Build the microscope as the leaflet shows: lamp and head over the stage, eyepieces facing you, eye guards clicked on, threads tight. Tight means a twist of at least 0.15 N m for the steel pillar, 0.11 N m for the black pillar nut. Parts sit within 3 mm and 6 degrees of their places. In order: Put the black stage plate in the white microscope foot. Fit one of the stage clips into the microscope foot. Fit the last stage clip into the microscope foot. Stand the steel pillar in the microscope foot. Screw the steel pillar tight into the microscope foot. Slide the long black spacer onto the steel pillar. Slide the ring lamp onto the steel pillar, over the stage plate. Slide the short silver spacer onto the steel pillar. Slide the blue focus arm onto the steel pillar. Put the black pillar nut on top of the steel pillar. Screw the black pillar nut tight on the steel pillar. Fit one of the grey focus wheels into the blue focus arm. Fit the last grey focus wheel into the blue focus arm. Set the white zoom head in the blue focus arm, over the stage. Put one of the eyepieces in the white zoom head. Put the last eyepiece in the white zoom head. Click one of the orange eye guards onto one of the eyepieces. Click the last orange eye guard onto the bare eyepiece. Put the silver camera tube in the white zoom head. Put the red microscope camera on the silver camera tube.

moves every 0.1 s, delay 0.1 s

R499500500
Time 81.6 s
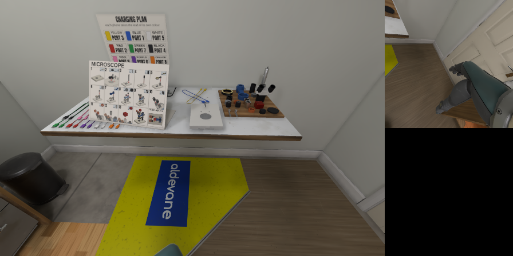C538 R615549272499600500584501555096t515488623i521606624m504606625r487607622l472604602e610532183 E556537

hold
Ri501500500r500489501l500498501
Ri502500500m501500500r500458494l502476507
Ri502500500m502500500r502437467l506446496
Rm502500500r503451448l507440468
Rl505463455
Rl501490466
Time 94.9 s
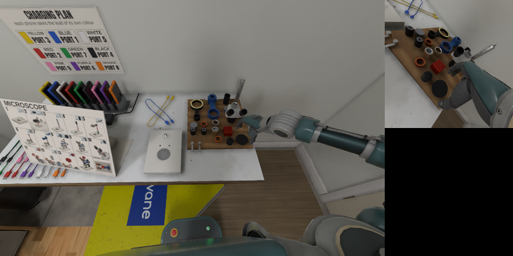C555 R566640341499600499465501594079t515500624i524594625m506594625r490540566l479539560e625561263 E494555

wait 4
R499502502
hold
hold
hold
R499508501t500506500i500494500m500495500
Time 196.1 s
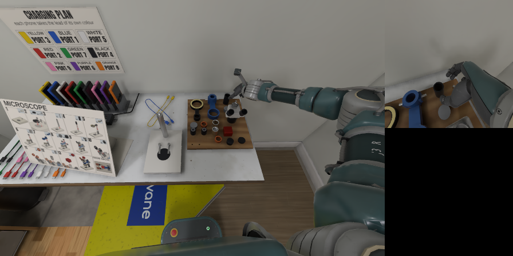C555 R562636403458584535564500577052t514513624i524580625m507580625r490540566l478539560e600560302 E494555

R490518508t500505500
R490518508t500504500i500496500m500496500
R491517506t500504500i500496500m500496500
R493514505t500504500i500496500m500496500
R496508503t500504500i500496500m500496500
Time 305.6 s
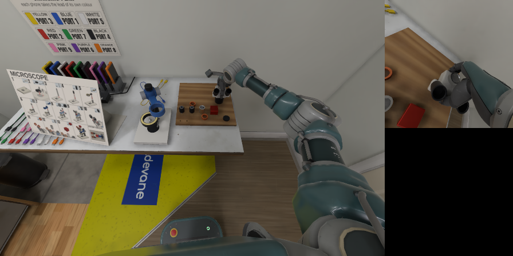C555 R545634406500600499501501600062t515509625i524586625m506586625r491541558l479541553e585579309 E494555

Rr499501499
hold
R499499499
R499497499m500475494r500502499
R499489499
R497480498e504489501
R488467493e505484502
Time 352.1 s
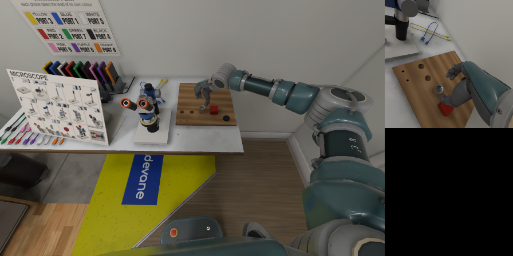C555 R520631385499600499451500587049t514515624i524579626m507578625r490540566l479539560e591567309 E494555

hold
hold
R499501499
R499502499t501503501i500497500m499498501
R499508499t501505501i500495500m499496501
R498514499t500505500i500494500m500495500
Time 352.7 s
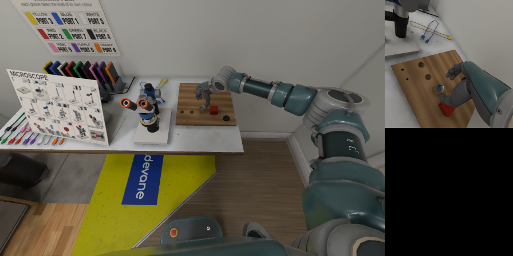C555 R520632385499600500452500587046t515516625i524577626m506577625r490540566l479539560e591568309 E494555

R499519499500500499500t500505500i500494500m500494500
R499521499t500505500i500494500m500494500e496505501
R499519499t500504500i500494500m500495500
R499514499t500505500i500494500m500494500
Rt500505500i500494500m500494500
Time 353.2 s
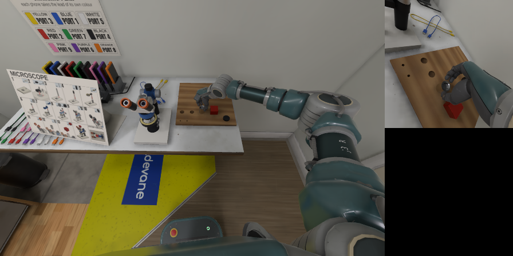C555 R519642385500600499452500587030t515523625i524568626m506569626r490540566l479539560e589571309 E494555

R500502499t500501500i500494500m500494500
Rt500502499i500498499m500499499
Rt501511497i499495498m500497498r500500499l500500499
Rt502520495i499493497m500494497r500500497l500500497
Rt502523494i498490497m500491497l501500497
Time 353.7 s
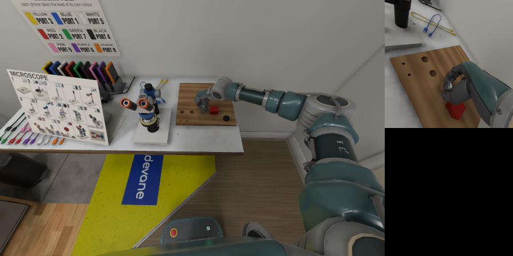C555 R519643385500600500452500587025t515525624i524565625m506565625r490540565l479539559e589572309 E494555

Rt502521494i498489497m499491496r500500497
Rt501517495i498490497m499492497r500500497l501501498
Rt501514497i499491498m500494498l500500498
Rr500500497l500500498
R499499499l500500498
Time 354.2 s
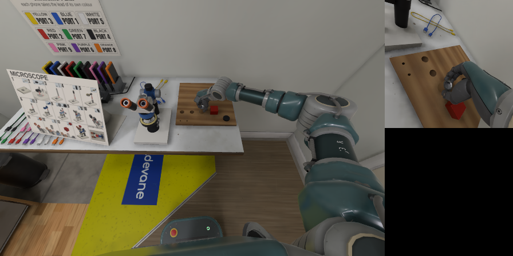C555 R519643385500600500452500587024t515526624i524565626m506564625r491540561l479540555e589572309 E494555

R499493499t501515496r499501497l500501498
R498484499
R494472497l500501498
R487463495500499500500
R477456491500498500500r500501499
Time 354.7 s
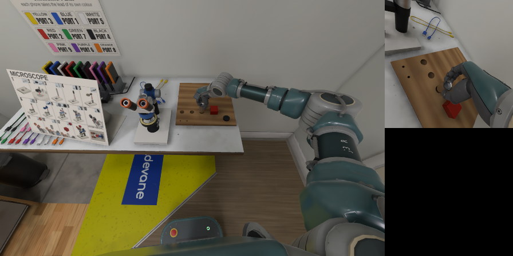C555 R518636384500600500452500587024t515526624i524565626m507565625r490541557l478541552e590569309 E494555

R467453487500497500500e492478508
R460453484501496500500e486477511
R457455482501495499500t502514496r500501499l500501499e483479511
R455459481500495499500e477480513
R453461481500495500500r500501499e474480513
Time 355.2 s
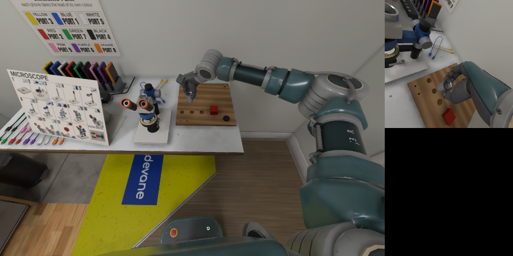C555 R499610377500600501445499584024t515526624i524565626m507565625r490542556l478542551e582557315 E494555

R451463481500495500500
R450464480500495500500
R449467480500495500500
R449471480501495500500
R453477481501495500500e464482506
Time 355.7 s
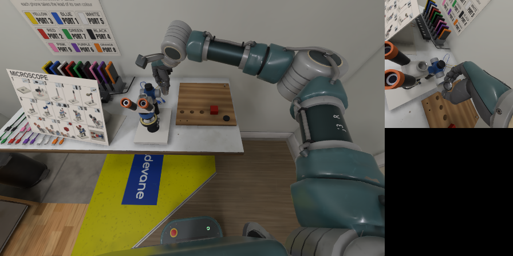C555 R472590367500600501438499578024t515526624i524565626m507565625r490543556l478542551e564547321 E494555

R460485483501496500500e468486504
R473495489501497500500
R484503493500498500500
R493504497
hold
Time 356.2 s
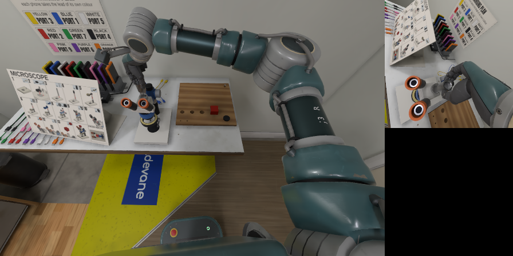C555 R457585361501600502433499575024t515526624i524565626m507565625r490543556l478542551e554544323 E494555

R500501499
hold
hold
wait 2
R500501498
hold
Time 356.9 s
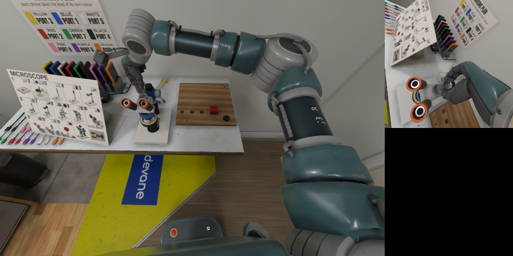C555 R457586361500600502433499574024t515526624i524565626m507565625r490543556l478542551e553544323 E494555

hold
hold
R500506500500500501500
R500512500499500502500
R500513500499500502500
R500509499
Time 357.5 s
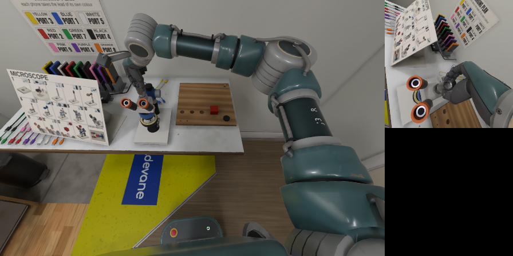C555 R457589361499600501433498575024t515526624i524565626m507565625r490543556l478542551e554547323 E494555

R500509499
R500510499
R499507499
hold
Rt502515496i498490497
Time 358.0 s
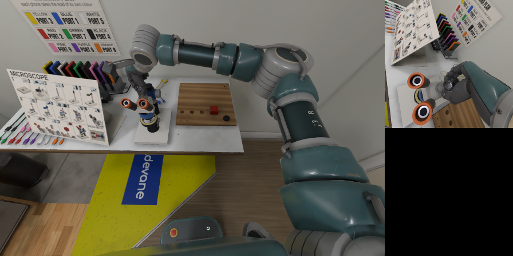C555 R457593361498600501433498574024t515526624i524565626m507564625r490543556l478542551e554549323 E494555

Ri498491497
R500502499t501511498i499493498m499496499
R500503499t500504499i500498499m500499499
R500504500t500499500i500501500m500501500
Rt500499500i500501500m501501500
R500501499t500498500i500502500m500502500
R500491498t500498500i500502500m500503500
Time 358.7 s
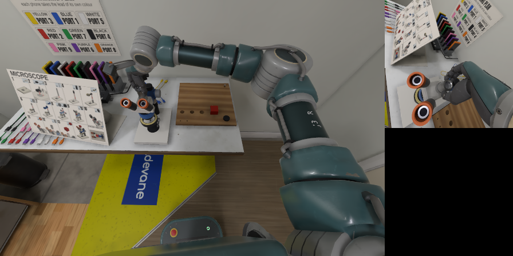C555 R457593362498600501433498574027t515524624i524566626m507565625r490543556l478542551e554550323 E494555

R501481499500501500500t500495500i500507500m500507500r500499502l500499501
R508481501500502500500t500490500i500512500m500512500l501497503
R518489504500504500500t500486500i500515500m500515500r500499505l501498505e513491498
R533501509500509500500i500512500m500512500l500499503e525495496
R545512512500512500500r500499506l500501504
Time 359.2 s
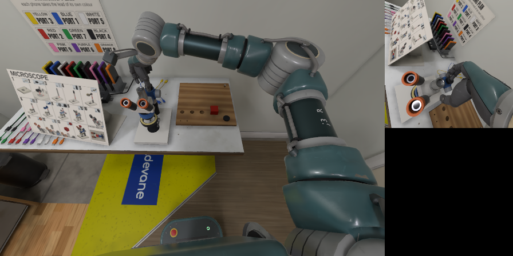C555 R465587364498600501439498579058t515510624i524583626m507583625r490541560l478540555e561546322 E494555

R552521515499514499500i500502500r500499505l500500503
R554525515499514499500r500499503
R553528515500514500500r500500502l500500502
R552530514500514500500t500501500e534510487
R551531514499514499500l501500501
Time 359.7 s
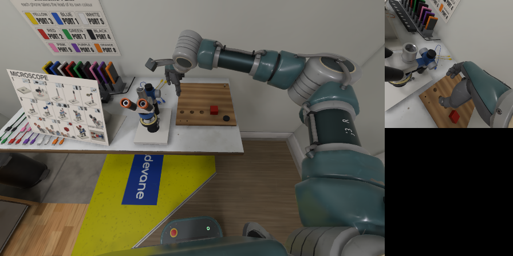C555 R491599371498600501459499591063t515508624i524585626m507585625r490540565l478540559e577551318 E494555

R551531514499514499500
R550533514500514499500
R549534514500513499500l500499501
R548535514500513500500e519513487
R546536514500513500500e515511489
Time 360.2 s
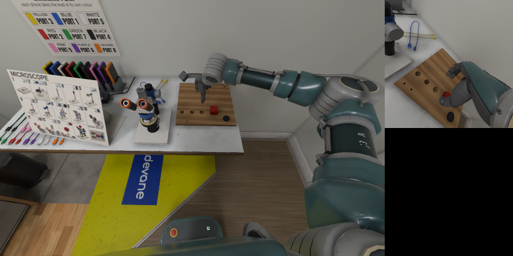C555 R521619380499600499487500599062t515508624i524585626m507585625r490540566l479539560e593560309 E494555

R539533511500512499500
R530530508500510499500
R519523505501506499500
R510516502501503500500
R503508500
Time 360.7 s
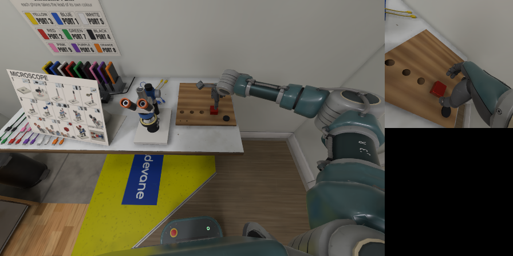C555 R536633384500600500502500600062t515508624i524585626m507585625r490540566l479539560e596566306 E494555

hold
hold
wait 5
R498507499t500505500i500496500m500495500
R498514499
R499520499t500505500i500496500m500495500
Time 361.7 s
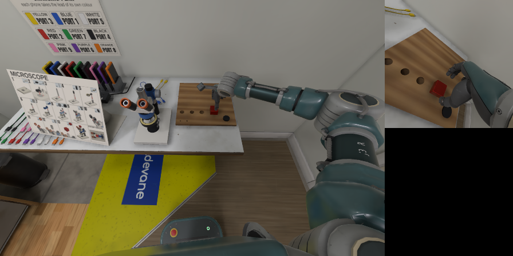C555 R536635384499600500502500600057t515511624i524583626m507582625r490540566l479539560e596567306 E494555

R499521499t500504500i500495500m500495500
R499518499t500504500i500495500m500495500
R500514499500500499500t500504500i500494500m500495500e497504501
R499507499t500504500i500494500m500495500e497500502
R499503499t500504500i500494500m500495500e499499501
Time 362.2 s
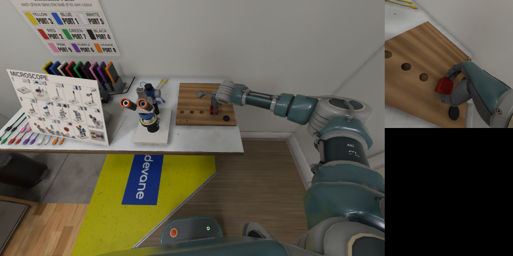C555 R536644384500600499502501600043t515517624i524575626m507574625r490540566l479539560e594571306 E494555

Rt500504500i500494500m500495500
Ri499496499m500498499
Rt501515497i499492498m499494498r500500498l500501498
Rt502526493i498488497m499489496r500500497l501500497
Rt502530492i498486497m499488496l501500497
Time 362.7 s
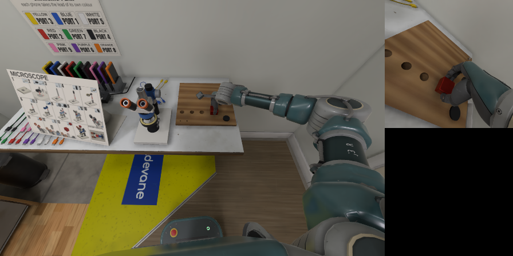C555 R536644384500600500502500600037t515519624i524571625m506571625r490541565l479539559e594571306 E494555

R499500499t502529492i498484496m500486496r500500497l501501497
Rr500500497l501500497
Rr500500497l500500498
R499499499m499486495r500500497l500500498
R499492499
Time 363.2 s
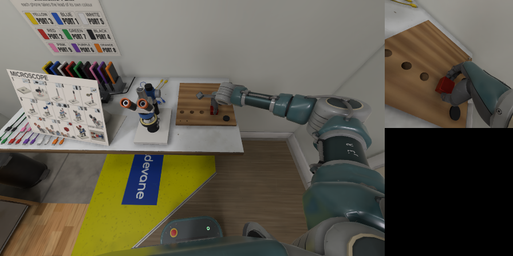C555 R536644384500600500502500600036t515520624i524571626m507571625r491540560l479540554e594571306 E494555

R498483499r500501497l500501498
R493471497
R485462495
R473455492r499501499l500501499e495480507
R463452488e487479512
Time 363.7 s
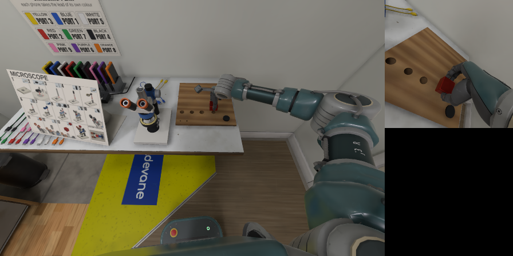C555 R533633383500600500502500600036t515520624i524571626m506571625r491541557l479541552e595566307 E494555

R457453486e482480514
R454456485r500501499e476481516
R451458485500501500500e471481517
R450459484e467481517
R449461484501500499500e463481516
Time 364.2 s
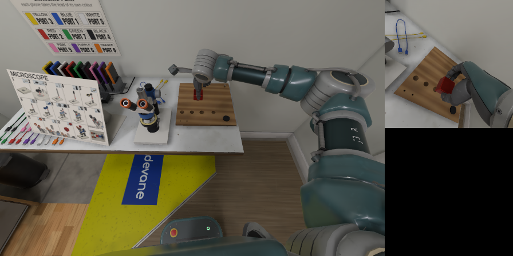C555 R510608377500600500502500600036t515520624i524571626m506571625r490542556l478542551e584556314 E494555

R448463484e458481515
R447465484e454480513
R446466483e452480510
R445467482500501500500e449481507
R446470483e450481503
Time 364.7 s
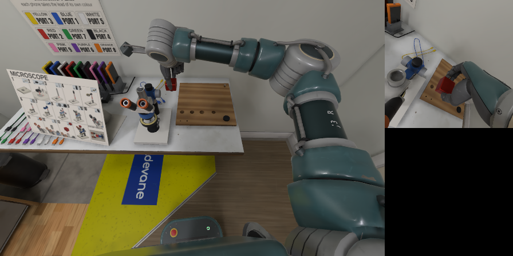C555 R482588369501600501503499600036t515520624i524571626m506571625r490542556l478542551e562545322 E494555

R451476485
R458483486501500500500
R470493490
R482502494
R492504497
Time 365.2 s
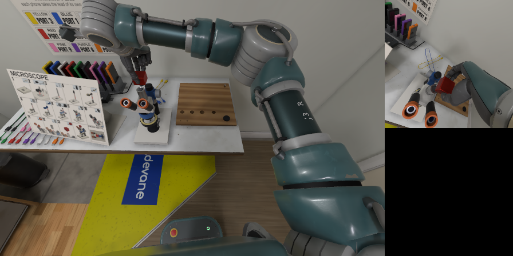C555 R458577362501600501503499600036t515520624i524571626m506571625r490542556l478542551e537539322 E494555

hold
hold
hold
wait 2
R501501499
hold
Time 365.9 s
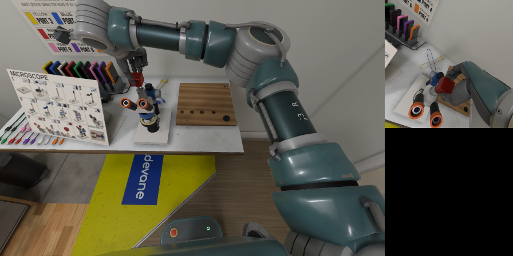C555 R456578361501600501503499600036t515520624i524571626m506571625r490542556l478542551e537539322 E494555

hold
hold
R500506499
R499511499500501499500
R499512499
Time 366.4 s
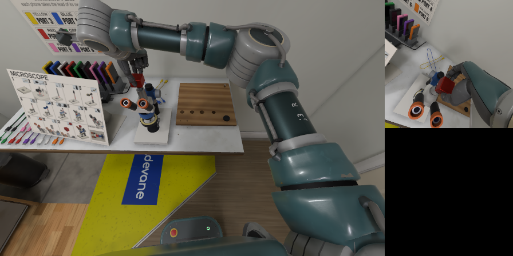C555 R457580361502600501504499600036t515520624i524571626m506571625r490542556l478542551e537540322 E494555

R499509499
R500509499
R501510499
R500507499
R500502499
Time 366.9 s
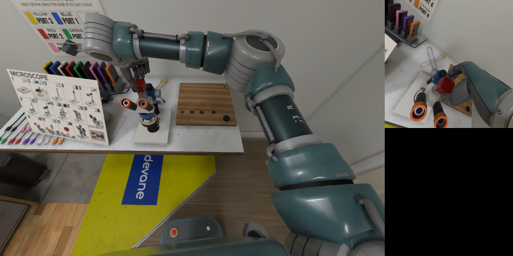C555 R457585361502600501504499600036t515520624i524571626m506571625r490542556l478542551e537543322 E494555

hold
hold
R502501499
R504501499e505496500
hold
hold
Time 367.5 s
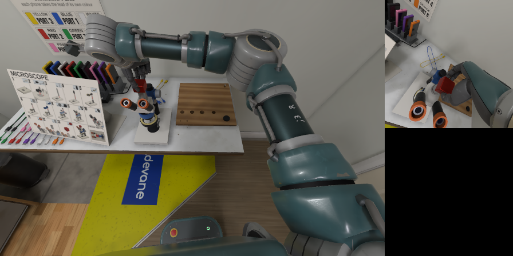C555 R458585361502600501504499600036t515520624i524571626m506571625r490542556l478542551e538543322 E494555

hold
R502502499500499500500
R504502499500498500500
hold
hold
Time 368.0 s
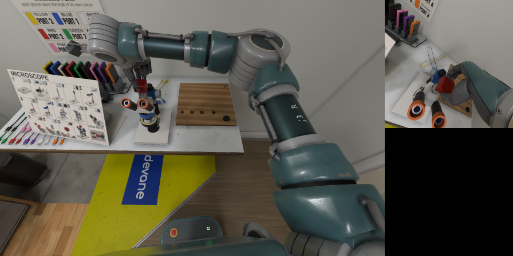C555 R458585361501600501502499600036t515520624i524571625m506571625r490542556l478542551e539542323 E494555

R501502499
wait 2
R499502499500501500500
R497501499500502500500
R496501499500503500500
R497501499501503500500
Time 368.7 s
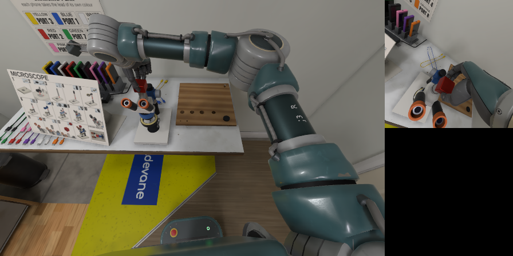C555 R457585361501600501504499600036t515520624i524571626m506571625r490542556l478542551e538542322 E494555

R498501499
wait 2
R500502499t502523495i499489498m500490497
R500503499t501508499i500496499m500496499
R500504499t500499500i500501500m500501500
Rt500499500i500501500m500501500
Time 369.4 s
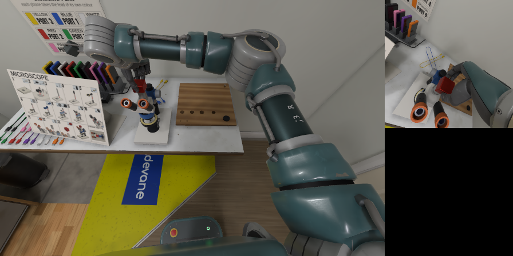C555 R457585361501600502506498600038t515518625i524572626m506572625r490542556l478542551e537543322 E494555

Rt500499500i500502500m500502500
R500499499t500498500i500502500m500502500
R500489498t500495500i500506500m500505500r500499501l500499501
R499479497i500507500m500506500r500497503l500499504
R496475487502497499500t500498500i500505500r500498506l500499503
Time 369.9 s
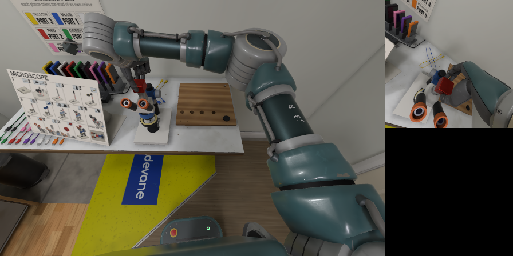C555 R457583361501600502506498600047t515514625i524577626m506576625r490542557l478541552e537542322 E494555

R493478475504493497500l501498504
R487488458508485493500r500500503l501498503e494483496
R482501446512478490500t500501500r500500502l501499503e492486496
R479513444514474487500r500500502e484489495
R478522451515472484500r500500502l500500502
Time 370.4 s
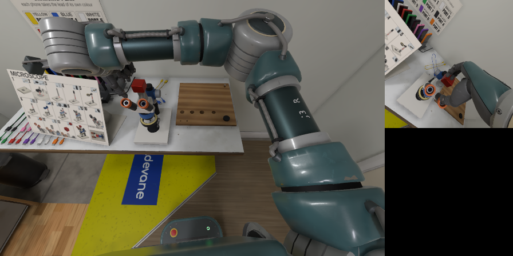C555 R450577340512597521474482595051t515514625i524580626m507579625r490540563l479539558e532533320 E494555

R478529462514471481500r500500502e474502495
R478533474513472479500r500500502e476521499
R480537487512474477500e478539501
R481539499511475476500e483549501
R482542513510476474500
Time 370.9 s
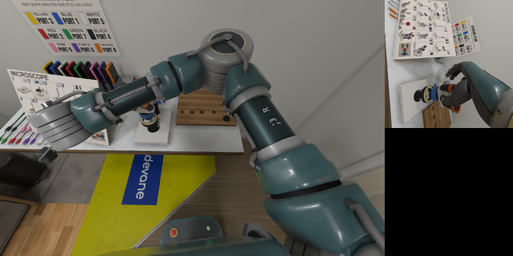C555 R440592330527582551428482567051t515514625i524580626m507579625r490540566l479539559e522541319 E494555

R484543525509478473500
R488542536508481474500
R493540543507484476500
R498533543505488481500
R501526537503492487500
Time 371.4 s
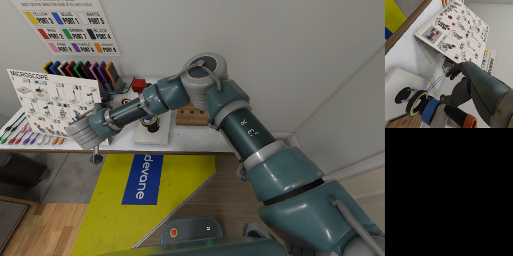C555 R434615349539554574408518535051t515514625i524580626m506580625r490540566l479539559e513553317 E494555

R504518527501496493500e517567500
R504511517500498497500e526598493
R509508512
hold
hold
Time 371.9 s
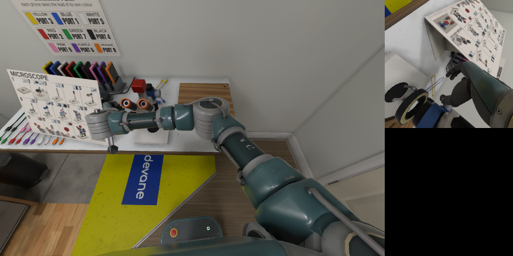C555 R435620358540551576408525531051t515514625i524580626m506580625r490540566l479539559e519579315 E494555

hold
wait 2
R504502500
R507502500
R508502500
R506501499
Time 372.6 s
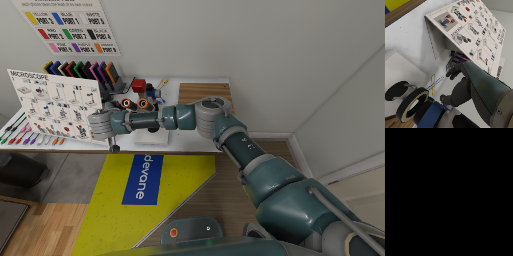C555 R437621358539551576408524531051t515514625i524580626m506580625r490540566l479539559e521579315 E494555

R505501500
R504500499
hold
Rt500498500
R501501500t500497500
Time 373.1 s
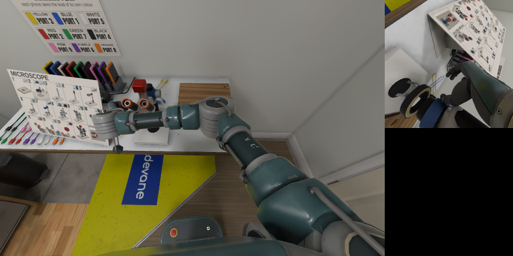C555 R439621358540551576408524531049t515516624i524580626m506580625r490540566l479539559e523579316 E494555

Rt500496500
hold
R502501500t500496500
R503500500
Rt500495500
R502501500
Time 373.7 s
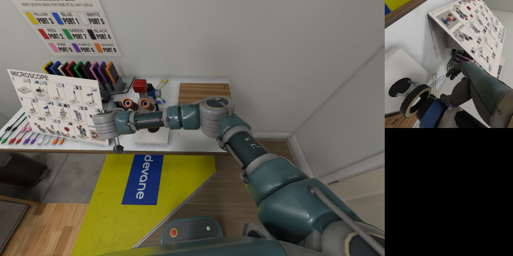C555 R439621358540551576408525531049t515516624i524580626m506580625r490540566l479539559e523579316 E494555

hold
Rt500495500
Rt500495500
R501501500
R495506500t500495500
R490511500e490511493
R488517499e489518489
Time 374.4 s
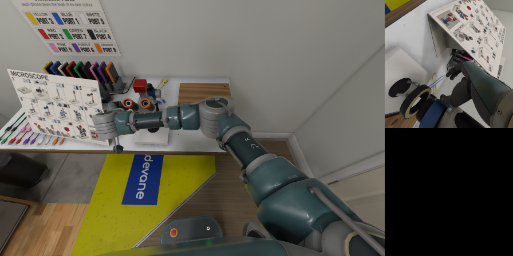C555 R438622359540551576408525531053t515512624i524580626m506580625r490540566l479539559e521581315 E494555

R491521499t500501500e491517490
R494522498t500503500
R499522499
R504515499t500502500
R508507499
